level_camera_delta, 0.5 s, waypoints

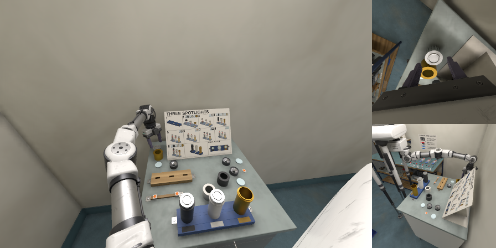R -195 519 625, 14 98 -10, 61 -1 79, 63. Base. Camera 1485, 0 51 86, 100 0 0

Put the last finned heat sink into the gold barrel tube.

R502528499500500500500 B500500500
